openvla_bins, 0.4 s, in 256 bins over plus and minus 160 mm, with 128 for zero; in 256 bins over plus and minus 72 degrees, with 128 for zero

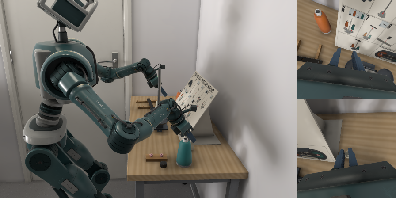R 194 177 1127, 55 70 46, 34 31 -89, 13. L 93 -34 1470, 57 74 35, 15 33 -93, 34. Base. Camera 594, 1 -94 -33

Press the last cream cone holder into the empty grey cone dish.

84 91 130 133 123 126 1 128 128 128 128 128 128 80 128 128 128
